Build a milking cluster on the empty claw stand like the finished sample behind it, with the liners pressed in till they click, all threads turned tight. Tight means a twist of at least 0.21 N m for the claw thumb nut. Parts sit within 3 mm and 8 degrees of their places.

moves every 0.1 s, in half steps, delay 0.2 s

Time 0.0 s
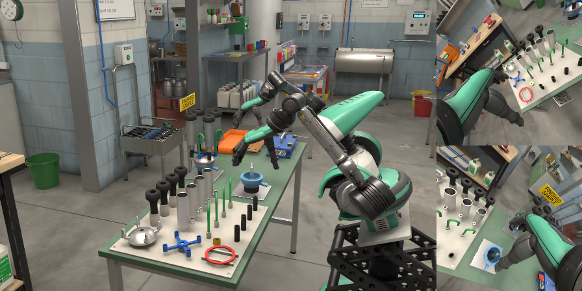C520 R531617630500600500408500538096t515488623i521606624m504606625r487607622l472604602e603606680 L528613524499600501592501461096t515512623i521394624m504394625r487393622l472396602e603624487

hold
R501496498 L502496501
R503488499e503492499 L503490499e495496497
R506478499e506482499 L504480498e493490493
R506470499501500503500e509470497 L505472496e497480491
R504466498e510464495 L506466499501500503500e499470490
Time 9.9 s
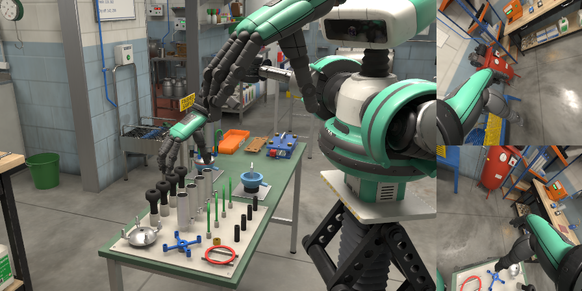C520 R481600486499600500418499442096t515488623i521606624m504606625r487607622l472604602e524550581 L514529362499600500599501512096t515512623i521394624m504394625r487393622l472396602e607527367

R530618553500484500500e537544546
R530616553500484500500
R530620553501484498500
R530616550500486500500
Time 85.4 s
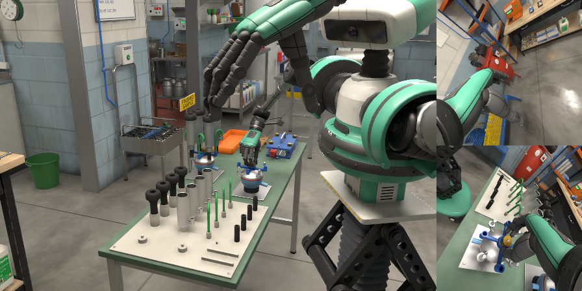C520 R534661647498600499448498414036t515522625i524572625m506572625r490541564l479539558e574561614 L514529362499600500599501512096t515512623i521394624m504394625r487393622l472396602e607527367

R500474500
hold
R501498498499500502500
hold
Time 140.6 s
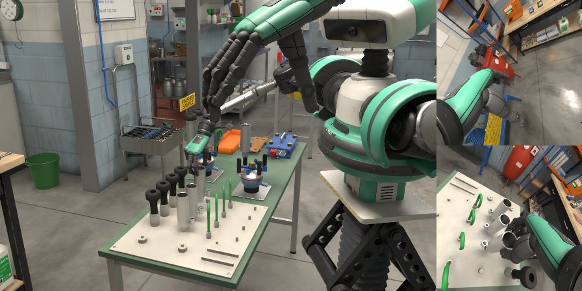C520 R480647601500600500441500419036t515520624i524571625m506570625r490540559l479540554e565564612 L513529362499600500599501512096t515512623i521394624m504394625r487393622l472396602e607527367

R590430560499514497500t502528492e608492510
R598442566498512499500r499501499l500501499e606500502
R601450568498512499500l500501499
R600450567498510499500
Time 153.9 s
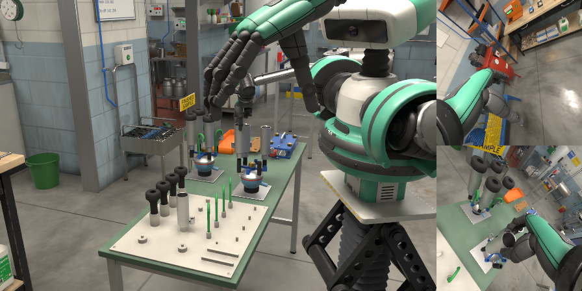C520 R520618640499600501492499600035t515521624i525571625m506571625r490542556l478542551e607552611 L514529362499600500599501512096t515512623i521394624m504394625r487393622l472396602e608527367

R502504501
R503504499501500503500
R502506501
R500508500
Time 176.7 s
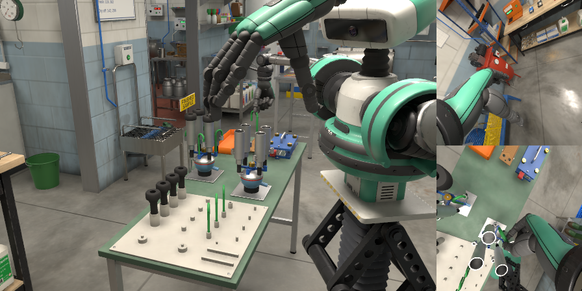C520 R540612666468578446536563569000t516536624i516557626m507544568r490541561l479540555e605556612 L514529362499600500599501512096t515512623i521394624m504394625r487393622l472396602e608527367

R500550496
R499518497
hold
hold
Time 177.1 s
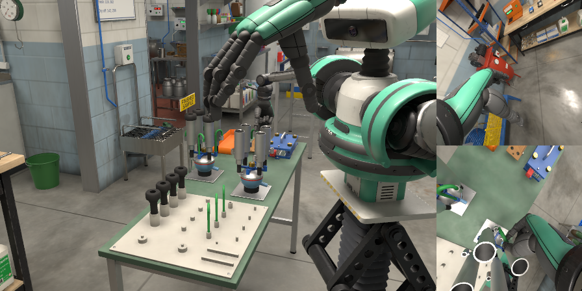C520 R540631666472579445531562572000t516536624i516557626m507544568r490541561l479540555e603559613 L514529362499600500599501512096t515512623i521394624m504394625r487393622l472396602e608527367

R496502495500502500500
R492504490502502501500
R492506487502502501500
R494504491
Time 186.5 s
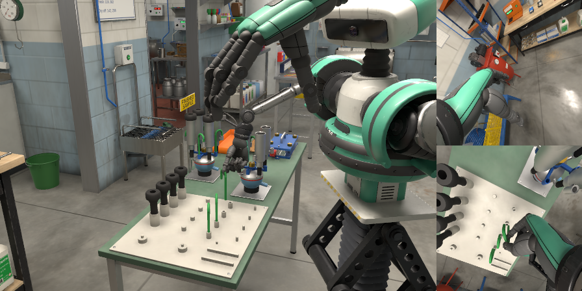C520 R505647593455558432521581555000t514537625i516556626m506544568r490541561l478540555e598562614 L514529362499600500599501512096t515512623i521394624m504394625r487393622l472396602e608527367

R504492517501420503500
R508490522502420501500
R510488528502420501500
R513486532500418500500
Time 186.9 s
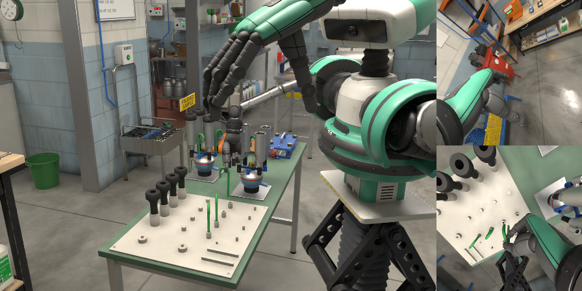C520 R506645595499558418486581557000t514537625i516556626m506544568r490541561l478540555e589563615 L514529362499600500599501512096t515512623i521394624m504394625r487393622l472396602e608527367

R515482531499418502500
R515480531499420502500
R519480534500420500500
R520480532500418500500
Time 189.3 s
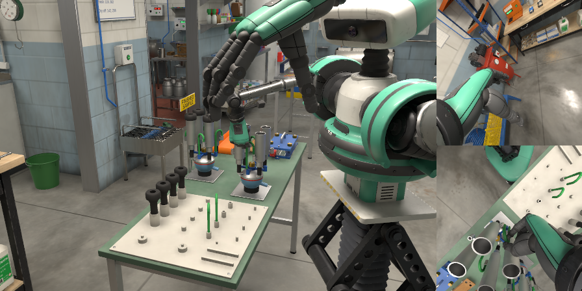C520 R529632628527560576497579439000t515537625i516556626m506544568r490541561l478540555e592563615 L514529362499600500599501512096t515512623i521394624m504394625r487393622l472396602e608527367

hold
R501500503
hold
hold
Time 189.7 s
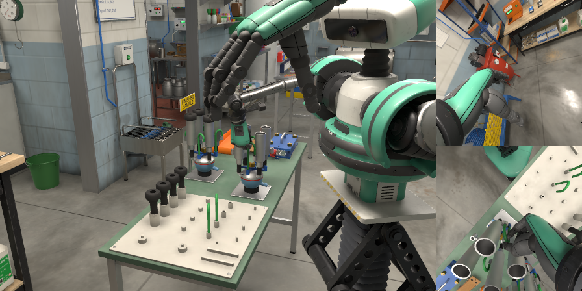C520 R530633630530557577494581442000t515537625i516556626m506544568r490541561l478540555e593563615 L514529362499600500599501512096t515512623i521394624m504394625r487393622l472396602e608527367

hold
R501500498500498500500
R501502498
R500506500
R500508500
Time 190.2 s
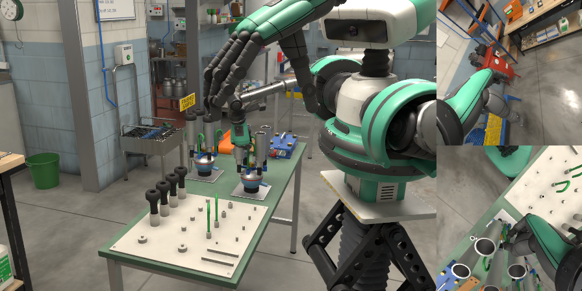C520 R530633630529557577495581442000t515537625i516556626m506544568r490541561l478540555e593563615 L514529362499600500599501512096t515512623i521394624m504394625r487393622l472396602e608527367

R500506500
R500504500
hold
hold
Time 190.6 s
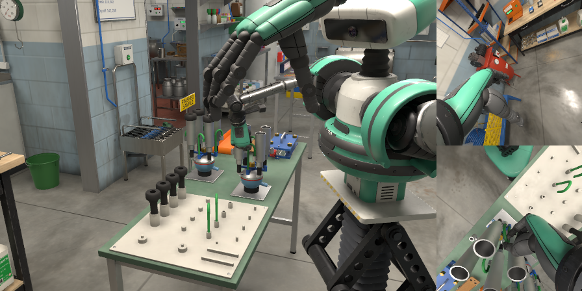C520 R530635630529557577495581442000t515537625i516556626m506544568r490541561l478540555e593563615 L514529362499600500599501512096t515512623i521394624m504394625r487393622l472396602e608527367

hold
R500506500501500503500
R501512498502502504500
R501516498
R500514500t500506498
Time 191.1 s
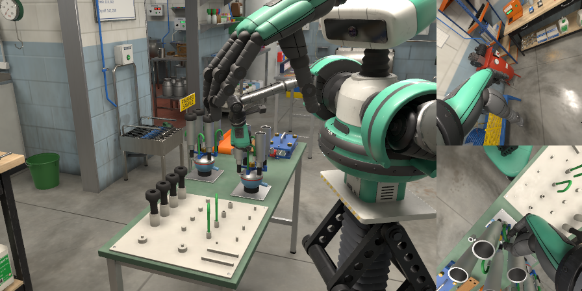C520 R530636630528557577494581442000t515537625i516556626m506544568r490541561l478540555e593563615 L514529362499600500599501512096t515512623i521394624m504394625r487393622l472396602e608527367

R500510500
R500506500
hold
hold
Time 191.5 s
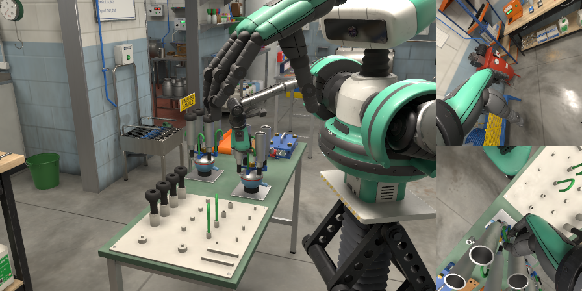C520 R530639630529557577493582443000t515536624i516556626m506544568r490541561l478540555e592563615 L514529362499600500599501512096t515512623i521394624m504394625r487393622l472396602e608527367

Rt501505499i501497499
Rt500502500i500499500
R500500500t500499500i500501500
Rt500499500i500501500
Rt500499500i500502500
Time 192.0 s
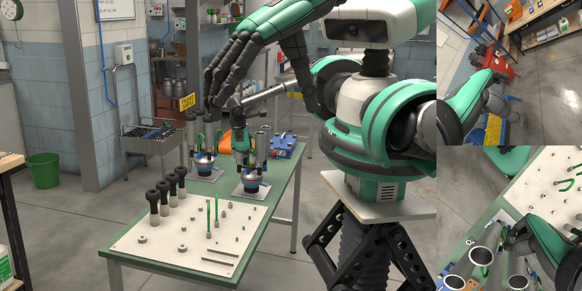C520 R530639630529557577493582443000t515535625i516556626m506544568r490541561l478540555e592563615 L514529362499600500599501512096t515512623i521394624m504394625r487393622l472396602e608527367

Rt500498500i499503500
Rt500497500i499504500
Rt500498500m500500502r500500502l500500501
Rl500500502
Rm500500502r500499503
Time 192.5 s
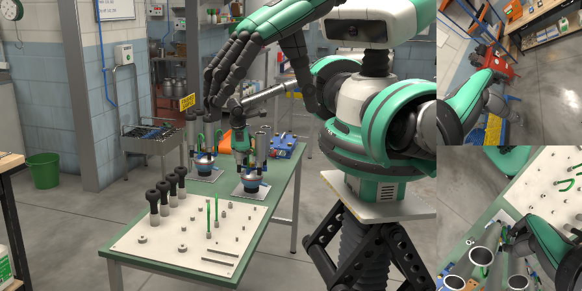C520 R530639630529557577493582443005t514532625i516560626m506544568r490541561l478540555e592563615 L514529362499600500599501512096t515512623i521394624m504394625r487393622l472396602e608527367

Rt501501500m500500502r500499503l500500502
R499498497m500500502r500500502
R497496493m500500502r500500502
R494488484m500500502l501500501
R489480474500496500500
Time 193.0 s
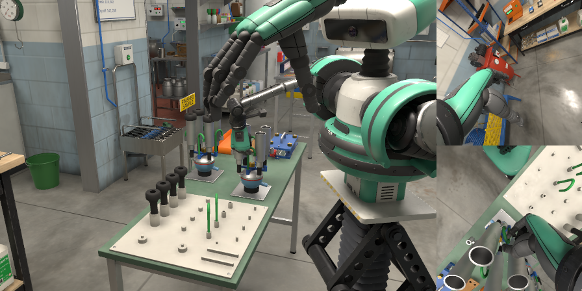C520 R530639630529557577493582443005t515532625i515561626m507544571r490540565l478540558e592563615 L514529362499600500599501512096t515512623i521394624m504394625r487393622l472396602e608527367

R487470458496474500500m500500502
R486466448492452502500l500499501e524504496
R486476444489436502500e531504496
R485492445488428500500e524502496
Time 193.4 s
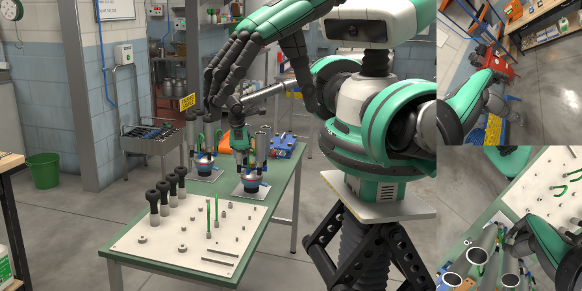C520 R528635624523558578497581441005t515532625i515561626m507544574r490540566l479540558e592562615 L514529362499600500599501512096t515512623i521394624m504394625r487393622l472396602e608527367

R479512444487426499500e510498499
R471528441486426496500e496498500
R465540437487426494500e481500504
R461542435487426494500
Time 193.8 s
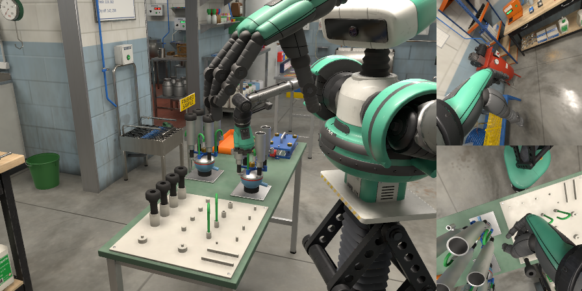C520 R523633612483564575527576441005t515532625i515561626m507544574r490540566l478539559e597563614 L514529362499600500599501512096t515512623i521394624m504394625r487393622l472396602e608527367

R464546434488426492500
R463546436489426491500
R461546439492426490500
R460546441492426490500
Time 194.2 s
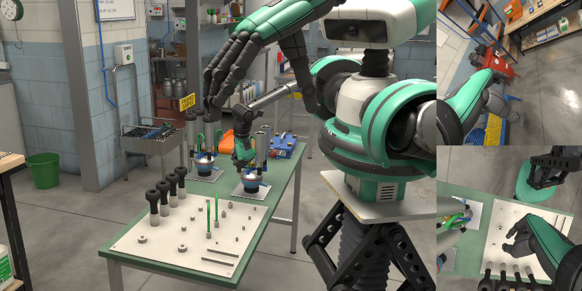C520 R514642598451571551558570459005t515532625i515561626m507544574r490540566l478539559e590562615 L514529362499600500599501512096t515512623i521394624m504394625r487393622l472396602e608527367

R462542444493426488500
R465540451494426487500
R468534458496426488500
R472528465498430489500
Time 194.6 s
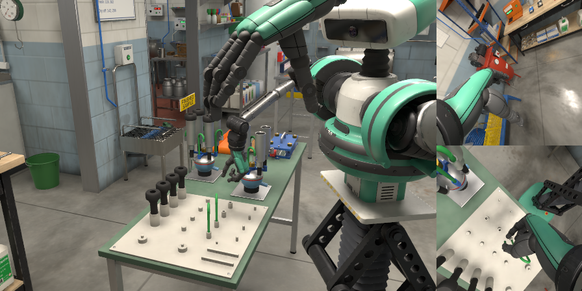C520 R505652584438577517577563493005t515532625i515561626m507544574r490540566l478539559e577563615 L514529362499600500599501512096t515512623i521394624m504394625r487393622l472396602e608527367

R484514480500456493500
R494504494
R500500500500498500500
hold
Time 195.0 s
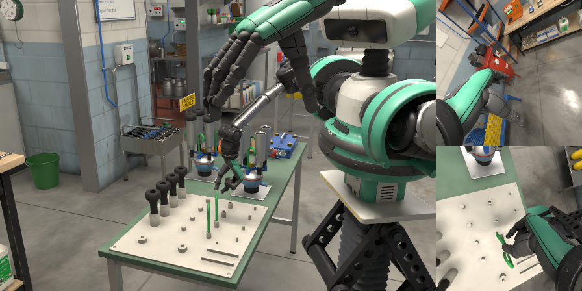C520 R500658575443581489577558528005t515532625i515561626m507544574r490540566l478539559e567564613 L514529362499600500599501512096t515512623i521394624m504394625r487393622l472396602e608527367

Rt500499500i500501500
R501508498499500502500t500497500i500503500
R498520496500502504500
R493524496
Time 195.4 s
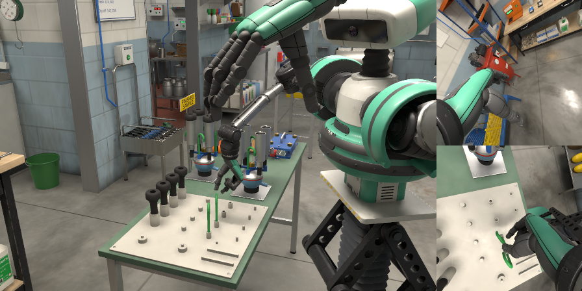C520 R500658575443581488577558529005t515532625i515561626m507544574r490540566l478539559e567564613 L514529362499600500599501512096t515512623i521394624m504394625r487393622l472396602e608527367

R489522495
R488518497
R491512499
R497506501
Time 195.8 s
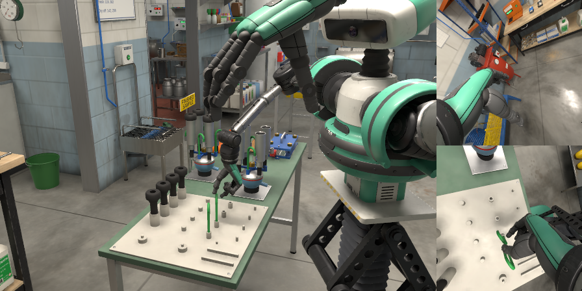C520 R499662574442580488576559528009t515530625i515564626m507544575r490540566l478539559e564565612 L514529362499600500599501512096t515512623i521394624m504394625r487393622l472396602e608527367

R500502500
hold
hold
Rt500505500i500496500
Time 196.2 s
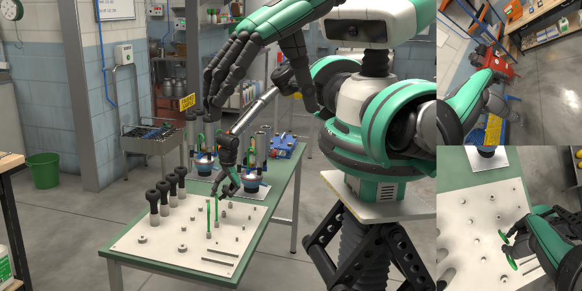C520 R497664574442580488576559528009t515530625i515564626m507544575r490540566l478539559e562566611 L514529362499600500599501512096t515512623i521394624m504394625r487393622l472396602e608527367

Rt500508500i500494500
Ri501494500
Rt500507500i501493500
Ri501494500
Rt500506498i500495498m500499499r500500499
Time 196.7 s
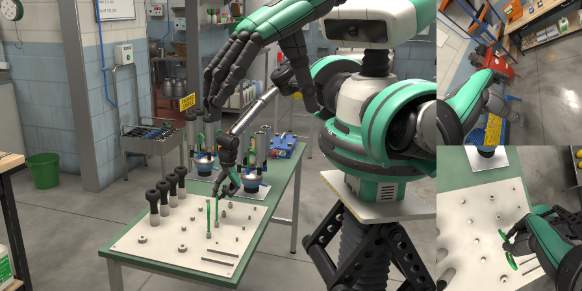C520 R497664574442580488576559528001t515536625i516559626m507544575r490540566l478539559e562566611 L514529362499600500599501512096t515512623i521394624m504394625r487393622l472396602e608527367

R500496500i501495497m500500497r500500497l501500498
R500484500t501506497m500500497
R500470500m500500497r500500497l501500497
R500476500m500500497r500501498
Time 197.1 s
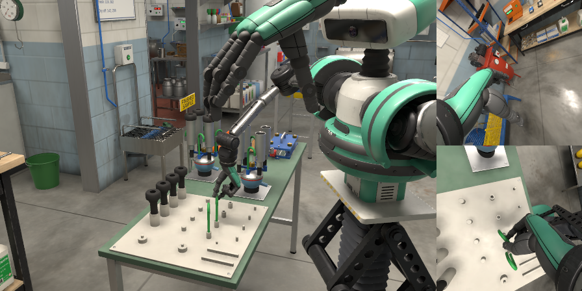C520 R498664574442580488576559528000t515537625i516557626m507544573r490540565l478539559e563566611 L514529362499600500599501512096t515512623i521394624m504394625r487393622l472396602e608527367

hold
hold
Rm500500499r500501499l500501499
R500496500
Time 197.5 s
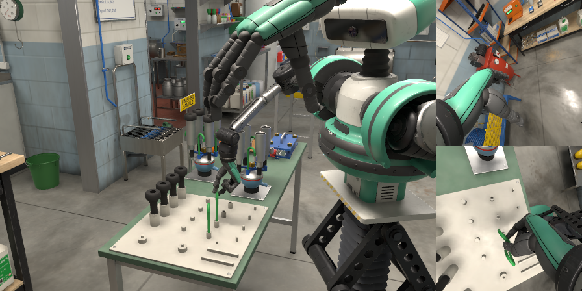C520 R498660574442580488576559528000t515537624i516557625m507544569r490540562l479539556e564565612 L514529362499600500599501512096t515512623i521394624m504394625r487393622l472396602e608527367

R502472501500502500500
R503446502500506500500
R518424512501520498500
R539416525503532499500
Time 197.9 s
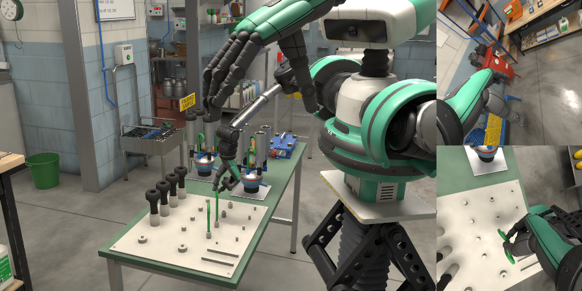C520 R498656574441580489576559527000t515537624i516557625m507544569r490541561l479540555e565565612 L514529362499600500599501512096t515512623i521394624m504394625r487393622l472396602e608527367

R564432544503542499500e592496512 Le500500500
R587456561504546498500
R599474569502544497500
R601482575504542498500
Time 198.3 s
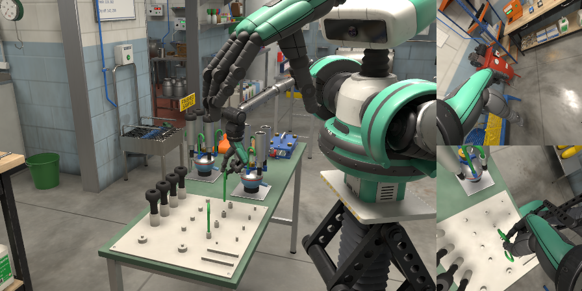C520 R508641582441581504581558509000t515537624i516557625m507544569r490541561l479540555e579562615 L514529362499600500599501512096t515512623i521394624m504394625r487393622l472396602e608527367

R601486575504540498500e628494476
R600486574502538497500e621498464
R599490576502538497500r500500499e609494456
R596492579502538497500e595486452
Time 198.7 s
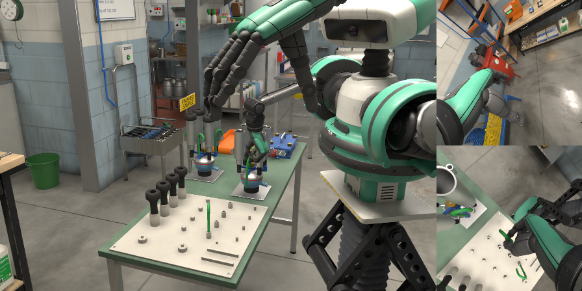C520 R529637598447581523581557486000t516540623i517554624m507544569r490541561l479540555e605561612 L514529362499600500599501512096t515512623i521394624m504394625r487393622l472396602e608527367

R590490585502536497500t499498501i499502501m500500506r500499505l500499505e581486452
R581490593502532497500t500501501i500499501e559476460
R559486605501526498500t500502501e529464478
R537484612501516498500t500503500i501496500e506476494
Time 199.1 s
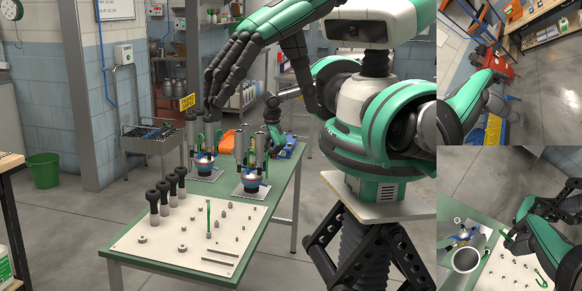C520 R549635616456582536575556465000t515540624i516555625m507544572r490540564l479539558e626559602 L514529362499600500599501512096t515512623i521394624m504394625r487393622l472396602e607527367

R507480600503502499500t500503499i500497499m500500499l500500499e490492508
R487482580502492501500t500504498i500496498m500500497r500500498l501500498e477502516
R484488547500490500500t501506498i501494498r500500497l501500497e481502514
Rm500500497r500500497
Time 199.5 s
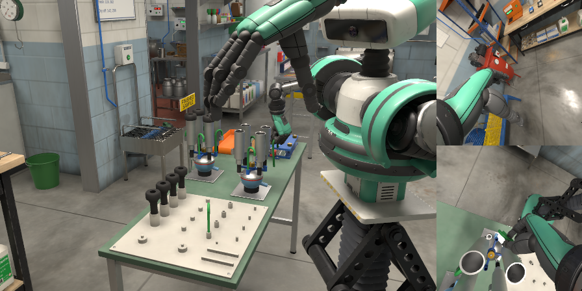C520 R555632638459582540573556460000t515541625i516554626m507544574r490540566l478539559e629555600 L514529362499600500599501512096t515512623i521394624m504394625r487393622l472396602e608527367

Rm500500497r500500497l500500498
Rr500501498l500501498
Rt500505499
Rm500500499
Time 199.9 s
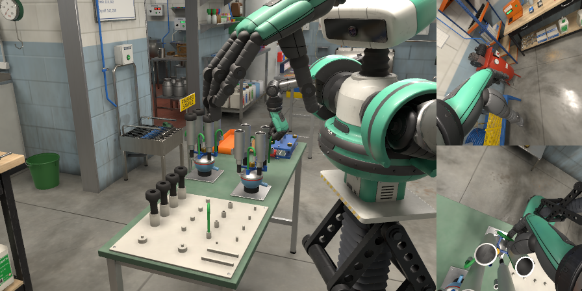C520 R554631641458582538574555462000t515541624i517553626m507544570r490540562l479539556e627555602 L514529362499600500599501512096t515512623i521394624m504394625r487393622l472396602e608527367

R502486494
R504462483498500499500r500500499
R503442469494500498500
R499434457491500496500e514492490
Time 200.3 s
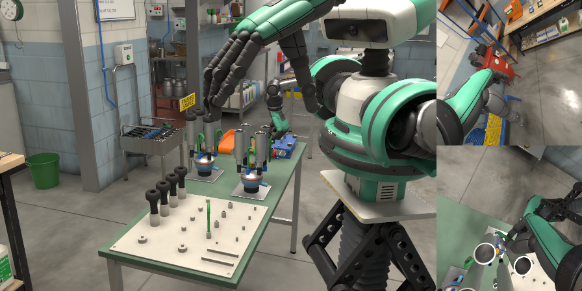C520 R554629640458582539574555462000t515541625i517554626m507544568r490541561l479540555e627555602 L514529362499600500599501512096t515512623i521394624m504394625r487393622l472396602e608527367

R492446447491500496500e505498496
R478470438489500495500e490500508
R463498436489500495500e473502520
R452520442491500496500e460506529
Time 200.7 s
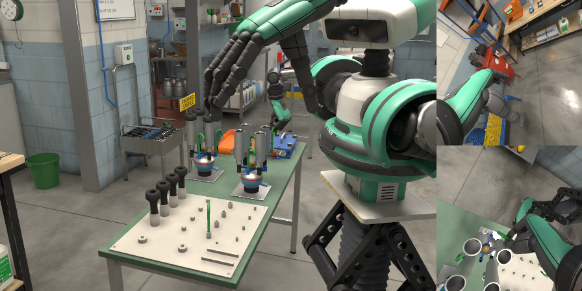C520 R554617631460585534575551459000t515541625i517554626m507544568r490541561l479540555e630553600 L514529362499600500599501512096t515512623i521394624m504394625r487393622l472396602e608527367

R444534450492498497500e451510532
R439536458493498500500e445512533
R436540466494500501500e436514532
R435542475494500501500
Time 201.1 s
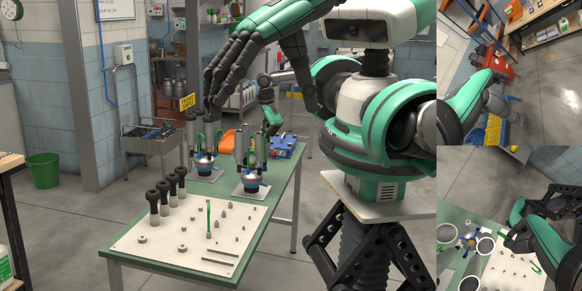C520 R543622619462588528577547457000t515541625i517554626m507544568r490541561l479540555e622554605 L514529362499600500599501512096t515512623i521394624m504394625r487393622l472396602e608527367

R441552481
R444556487496498502500
R449562491
R452564493498500503500
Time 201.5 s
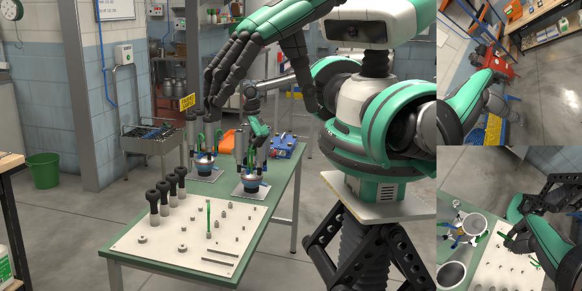C520 R530632613462589525577545455000t515541625i517554626m507544568r490541561l479540555e608556611 L514529362499600500599501512096t515512623i521394624m504394625r487393622l472396602e607527367

R454566494498500503500
R454568494
R456566495498498503500
R456564495
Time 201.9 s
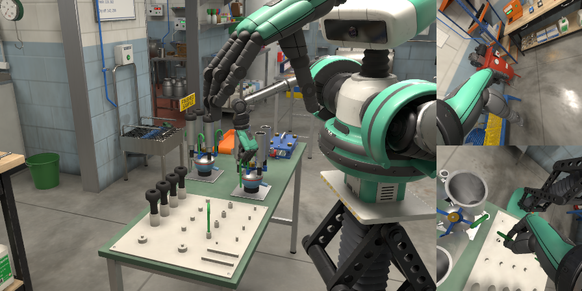C520 R519646612460589523576546454000t515541625i517554626m507544568r490541561l479540555e594558615 L514529362499600500599501512096t515512623i521394624m504394625r487393622l472396602e607527367

R467548495499500502500
R485524497
hold
hold
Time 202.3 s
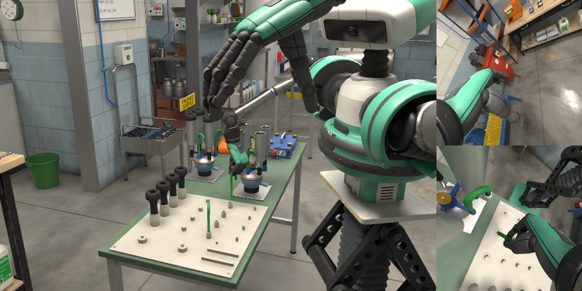C520 R511658611460589522576546454000t515541625i517554626m507544568r490541561l479540555e581561615 L514529362499600500599501512096t515512623i521394624m504394625r487393622l472396602e607527367

hold
hold
R494502498
R492504497498500499500
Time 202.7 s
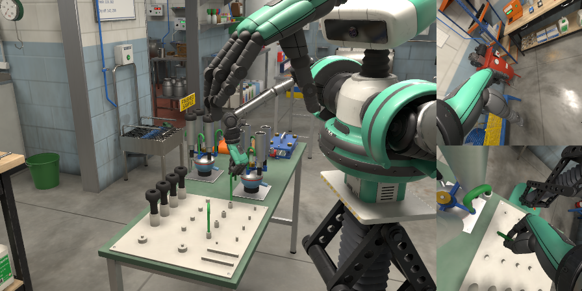C520 R512658611459589522576546454000t515541625i517554626m507544568r490541561l479540555e580561615 L514529362499600500599501512096t515512623i521394624m504394625r487393622l472396602e607527367

R495504497
R498504499
R500508500
R502510501t501505498
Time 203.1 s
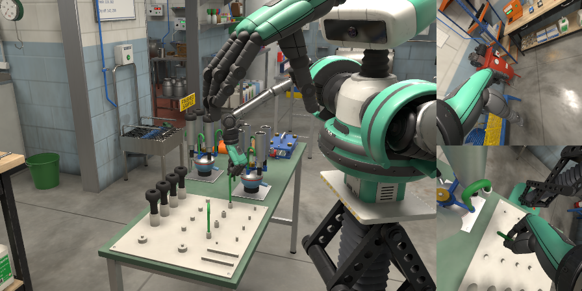C520 R510659610460589521576545454000t515541625i517554626m507544568r490541561l479540555e579562615 L514529362499600500599501512096t515512623i521394624m504394625r487393622l472396602e607527367

R503510499
R500510500
R500506500
hold
